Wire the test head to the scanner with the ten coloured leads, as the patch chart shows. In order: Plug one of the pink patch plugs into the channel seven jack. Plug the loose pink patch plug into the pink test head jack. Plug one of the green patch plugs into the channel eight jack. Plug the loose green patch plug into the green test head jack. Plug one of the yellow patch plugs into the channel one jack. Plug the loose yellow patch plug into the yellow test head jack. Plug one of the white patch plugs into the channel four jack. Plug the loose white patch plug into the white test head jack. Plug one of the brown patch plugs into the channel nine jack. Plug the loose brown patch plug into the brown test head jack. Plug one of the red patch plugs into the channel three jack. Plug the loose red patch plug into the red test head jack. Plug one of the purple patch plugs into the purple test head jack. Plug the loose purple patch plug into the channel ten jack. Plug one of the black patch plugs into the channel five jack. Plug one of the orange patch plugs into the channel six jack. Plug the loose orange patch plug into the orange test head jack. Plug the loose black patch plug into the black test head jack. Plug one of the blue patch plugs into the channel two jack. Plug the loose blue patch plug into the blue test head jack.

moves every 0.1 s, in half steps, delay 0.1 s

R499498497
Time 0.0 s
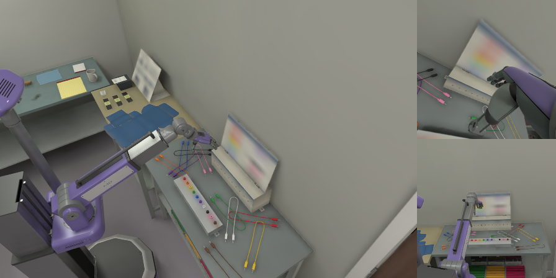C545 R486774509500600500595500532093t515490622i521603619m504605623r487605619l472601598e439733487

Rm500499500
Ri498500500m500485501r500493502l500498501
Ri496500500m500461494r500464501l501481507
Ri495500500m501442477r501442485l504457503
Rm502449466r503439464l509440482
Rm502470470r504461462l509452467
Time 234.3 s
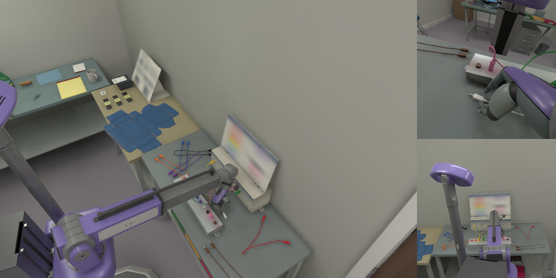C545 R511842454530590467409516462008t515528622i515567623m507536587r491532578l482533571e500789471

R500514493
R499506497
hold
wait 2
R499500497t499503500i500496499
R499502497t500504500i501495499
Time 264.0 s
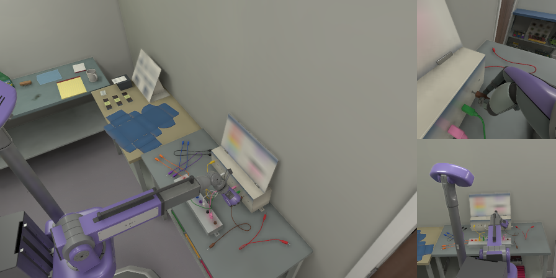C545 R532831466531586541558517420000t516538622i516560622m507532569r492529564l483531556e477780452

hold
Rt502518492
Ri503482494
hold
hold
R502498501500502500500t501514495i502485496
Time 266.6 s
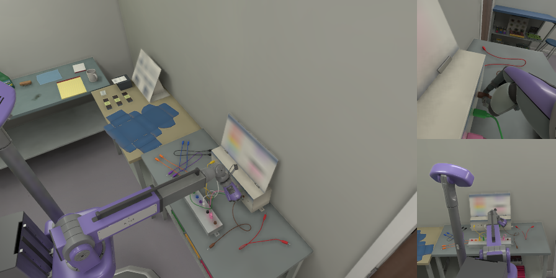C545 R535831470536588531538517409000t511543619i516563622m507532569r492529564l483531556e483780464

R499506497503476495500r500500499
Rt499499500i500499500r500500499
Ri500499500
R498498499500498500500t500495500i500504500m500500501r500500501
Rt502488501i499506500m500500503r499501504l499501504
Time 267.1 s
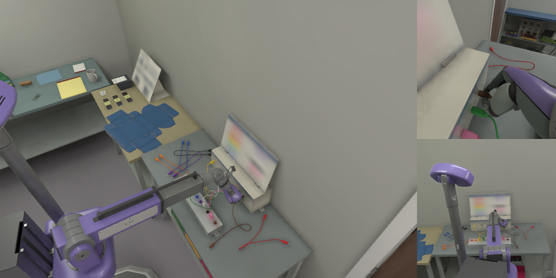C545 R535832470534586537550517415000t511540620i515565623m507532569r493529564l483531557e480781459

Rt503488501i499506500m500502511r499501506l500500506
R499498497t503492502i500502500m500501507r499500505l500500510
R498492496t502495502i500498500m499503511r500499507l500500506
R491482495t502495502i500496500r500500506
R487470486499496495500i500496500m499502507l500501502
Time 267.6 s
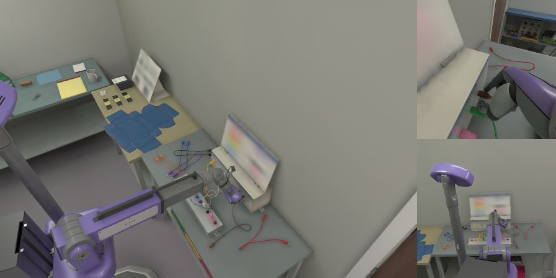C545 R534832470534586537550517415006t514531621i515570623m507534579r492530572l482531565e480781459

R486462469496488486500t501497501r499502504l500501505
R492466449491474476500t500500501m500501502
R499480434482460464500t500501500
R505494431476450458500
R508502435471444458500
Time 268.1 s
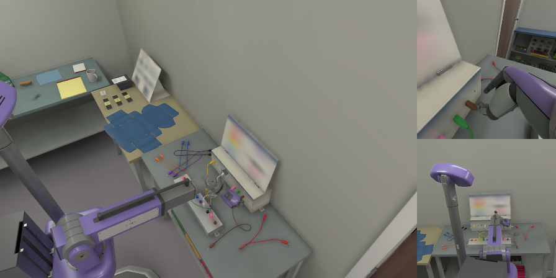C545 R533824459542583537568498427009t515528623i515567623m506536586r491531579l482532570e471780448

R507506440468440460500
R505506443464438463500
R503506444462436466500
R499506446461436471500
R497504450463438472500
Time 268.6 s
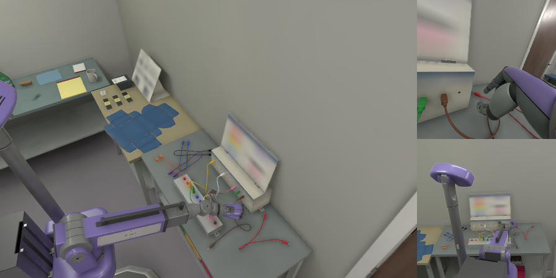C545 R535826445548580537588458478008t516528622i515566623m506536586r491531579l482532570e464791422

R492504454465440477500
R489504459467442481500
R484506460465440484500
R479504460462436485500
R474502462460432489500
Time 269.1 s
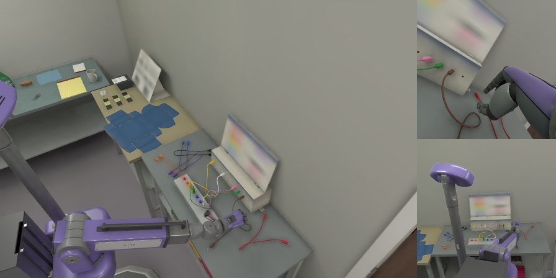C545 R532827435543583536574445539008t516528622i515566623m506536586r491531579l482532570e468794400

R472502465459430490500
R470502471460428493500
R468502475463428497500
R467500476462428501500
R466500478462428506500
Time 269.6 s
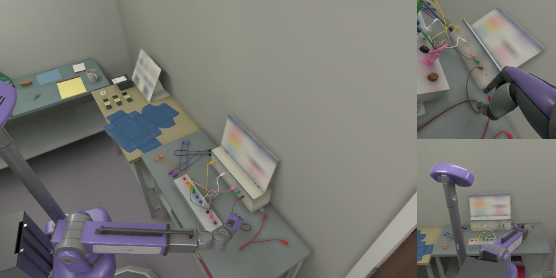C545 R523829427529592527529464589008t516528622i515566623m506536586r491531579l482532570e478787386

R464500482462428510500
R463500483461430515500
R463500483461430519500
R461502484464432523500
R455508481463436527500
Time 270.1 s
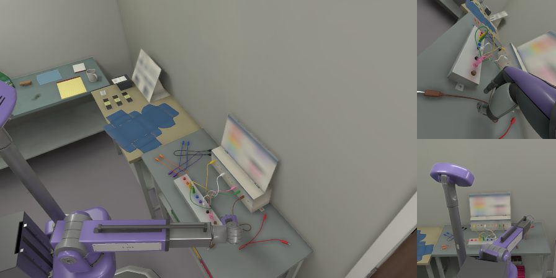C545 R514830421510599509478493597008t516528622i515566623m506536586r491531579l482532570e494778388

R451516481463442527500
R456526479471454527500
R463534483479468525500
R478532487488482521500
R487524495495490513500
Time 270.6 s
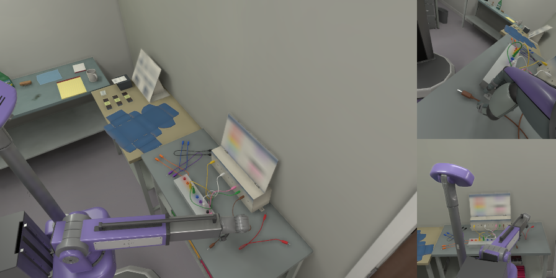C545 R501837414488598481436507577008t516528622i515566623m506536586r491531579l482532570e503781400

R497512498499496506500
hold
hold
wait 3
R497500501
hold
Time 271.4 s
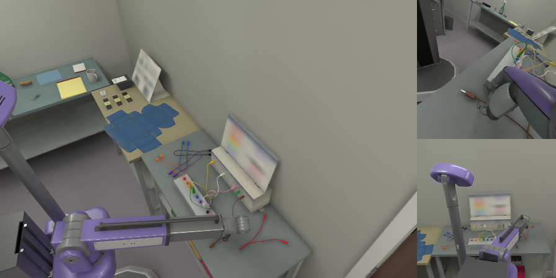C545 R501839414484597480434505575008t516528622i515566623m506536586r491531579l482532570e505785401

hold
hold
R496500495
R492504493
R485510487
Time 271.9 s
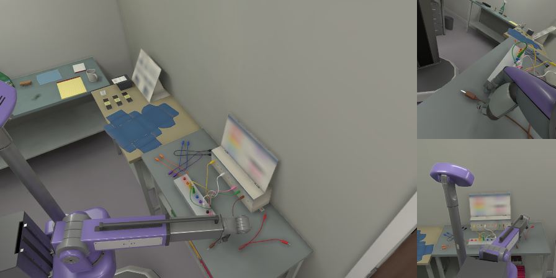C545 R500839414485597480434505575008t516528622i515566623m506536586r491531579l482532570e505785401

R480514483
R481520482
R483524485499500502500
R487522490
R494514494
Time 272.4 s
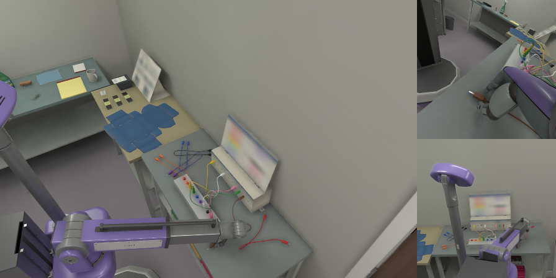C545 R496845410484597479434505575008t516528622i515566623m506536586r491531579l482532570e501789398

hold
hold
hold
R498502499t500504500i501496500
R498504499t500506499i501495499
R498506499i501495499
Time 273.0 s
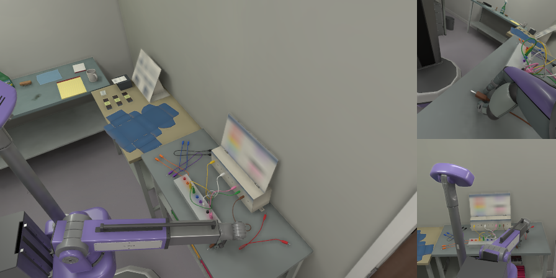C545 R496846410484596479434505575006t516530622i516565623m506536586r491531579l482532570e501791398

R498504499t499505500
Ri499502500
R500502500t499504500i499504501
Rt499505500
Rt500506500
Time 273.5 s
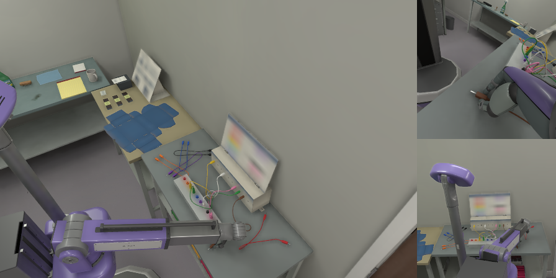C545 R496847410484596479434505575001t516534622i516563622m506536586r491531579l482532570e501792398

Rt499506500i500498500
Rt499506499i501496499
Rt499507499i501495499
Rt499505499i500502500
Rt500511495i501493499m500499499r500499498l501500499
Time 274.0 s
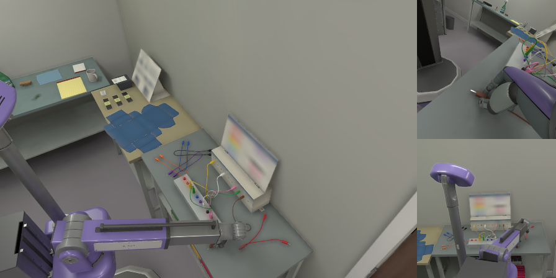C545 R496846410484596479434505575000t516538623i516563622m506536586r491531579l482532570e501791398

Rt502520490i503481495m500498496r500499496l501499497
Rt503526486i505472491l502499496
Rt502524487i504473490m500498496r500499496l502499496
Rt502527487i505473490m501498496r500499496l502500496
R498496499t502527486m501498496r500499496l501499496
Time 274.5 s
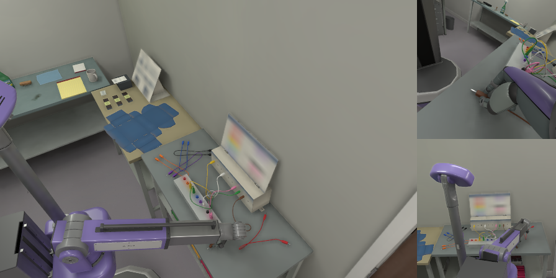C545 R496847410484596479434505575000t517541622i517561622m506535583r491530575l483531565e501792398

R498484499m501498496r500499496l501499496
R501468503506498497500t502524488i504477492m500499496r500499496l501499496
R505452512518496489500t500516494i502485496m500499496r500499496
R510446522533490480500t500513495i502489497m500499496r500499496
R516448532549486471500m500499496r500499496l500501499
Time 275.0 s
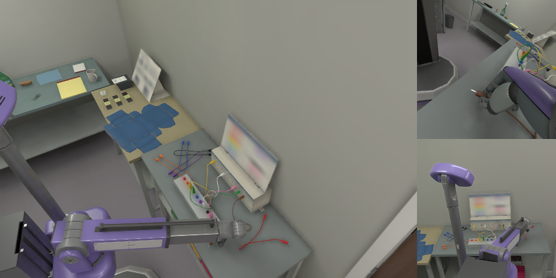C545 R497840412489598486433502574000t516540622i516561622m507534579r491529570l484530559e500787398

R518456536560484465500t501517493i502486496m500499496r500500496
R517464538563486463500t502520491i503483495m500499496r500500496l500501499
R516466537565486457500t502522490i503481494m500499496l500501499
R512466535564490454500t503524488i504477492m500499496r500500497
R503464532563492451500t503526487i504474491m501499496
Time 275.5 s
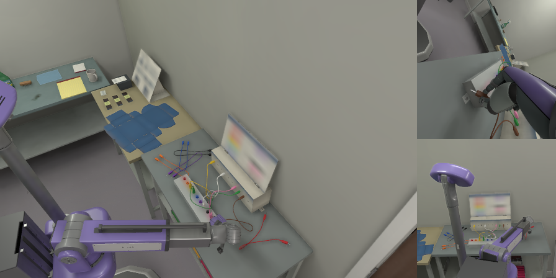C545 R502831422516594532423492563000t516540622i517562622m506533575r492528566l483531557e493780389

R492460525560498449500t503527486i503473490m501500496r500501497
R476456518556504447500i503473490
R459454506553510445500t504527486i504474490
R442464496548514449500
R431480488540518459500
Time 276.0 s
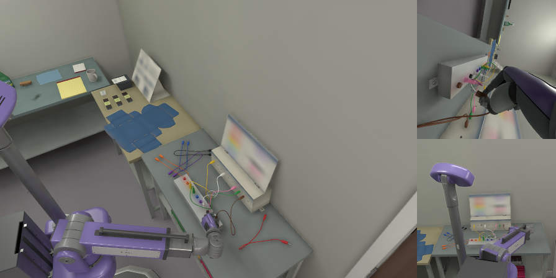C545 R499818430553546571421498561000t516540622i516561622m507533570r492529564l483531556e474784379

R442508489528516472500t503524488i504477492
R470544496514510487500t502516493i502486496r500500498
R496560502t502513495i502489497
R505550503t502515494i502486496
R503528502t503518492i503482495
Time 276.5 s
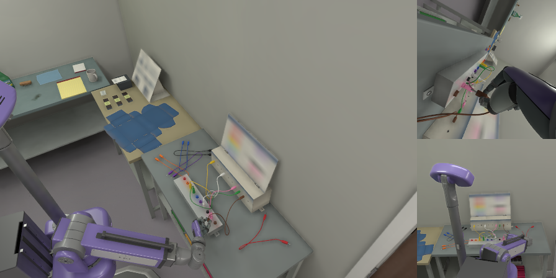C545 R490824429566524571427500568000t516540622i516562622m507533570r492529564l483531556e455797375

Rt501512495i501488497
hold
hold
hold
R504500500
R510500503501500498500
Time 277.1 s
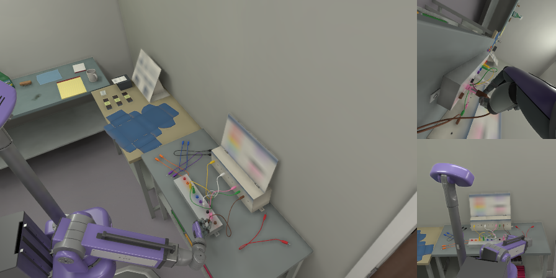C545 R491826429566525571426500568000t516540622i516562622m507533570r492529564l483531556e456800375

R516500509
R522502513499500497500
R526502515
R526502515499500497500
R519500511t500514494
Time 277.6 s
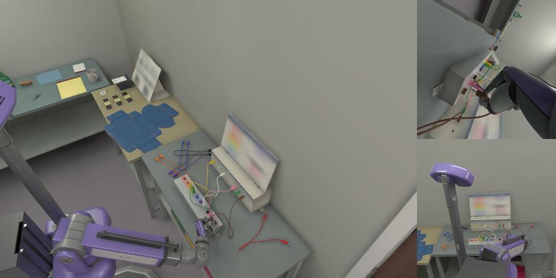C545 R494827431566524571426501568000t516540622i516562622m507533570r492529564l483531556e460800377

R512500507
R505500503
hold
R500498500
hold
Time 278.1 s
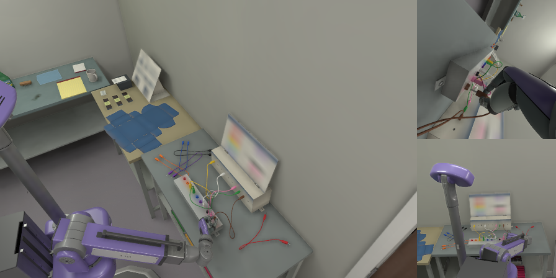C545 R498827433566524571426502568000t516540622i516562622m507533570r492529564l483531556e463801379

hold
R498502499
R498506499
R500510500
R500510500
R500510500
R498510499
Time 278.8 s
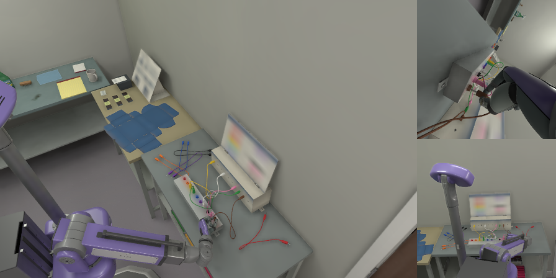C545 R498829434566524571426502568000t516541622i516562622m507533570r492529564l483531556e463802379

R498510499
R501510498t501515494i502486496
R501498498t503519492i503481495
hold
R500496500
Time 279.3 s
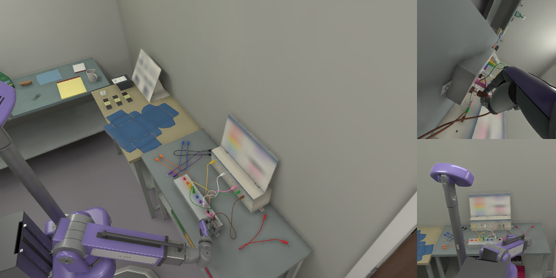C545 R498830433566523571426502568000t514542622i516564622m507533570r492529564l483531556e463804379

hold
hold
hold
R503502499t502518492i503484495
R503506499502500501500t502520491i503481494
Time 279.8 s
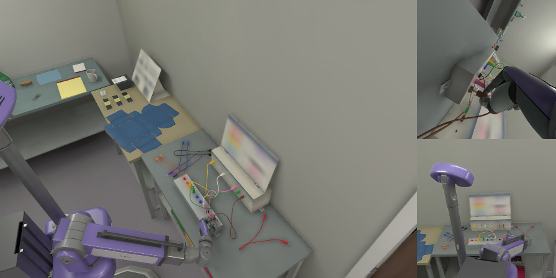C545 R498830434566524571426502568000t515541622i516562622m507533570r492529564l483531556e463803379

R503508499t503523489i504478493
R503510499501500503500t504526486i505473490
R504512498501502503500t506530484i506469488
R504514498502502504500t506532481i506464485
R503514499t507535477i508461481
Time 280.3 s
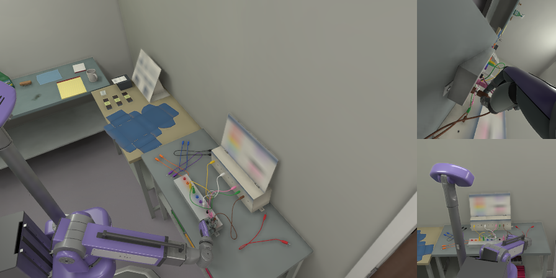C545 R498832433566524571427500568000t514543622i516563622m507533570r492529564l483531556e464805379

R504514500502500501500t508538474i509457478
R505516499
R505518499501500503500
R505518499
R507518500
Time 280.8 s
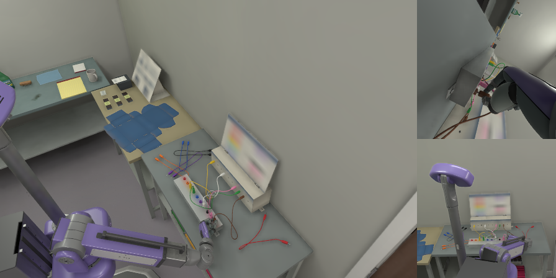C545 R498833433566523572427496568000t510545620i515564622m507533571r492529564l483531556e465808378

R506518501
R506518501
hold
hold
hold
R507514500497500510500
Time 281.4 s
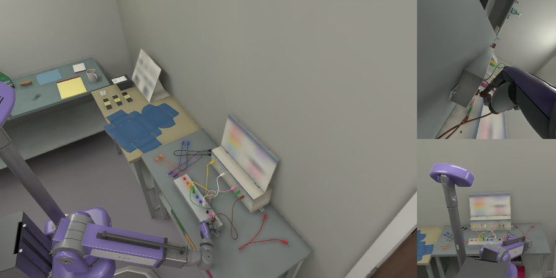C545 R498834433565523572427495568000t508545620i515565623m507533571r492529564l483531556e465809378

R507514500495500520500
R509512501493500528500
R507512500493498528500
R507514500494498527500t514534477
R507514500496498523500
